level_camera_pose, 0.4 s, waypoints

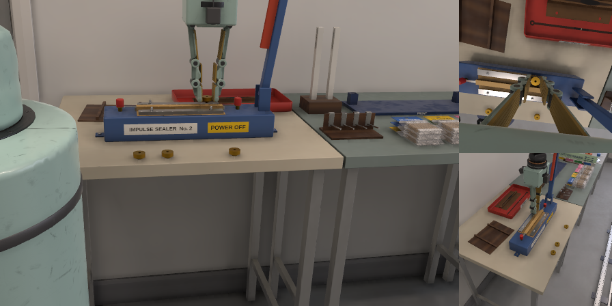R -42 309 1229, 0 100 0, 98 0 21, 27. Base. Camera 408, 2 36 93, 100 -4 0
R489577557500600500598500521027 B500500500

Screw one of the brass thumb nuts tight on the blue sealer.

R489577552500600500598500520027
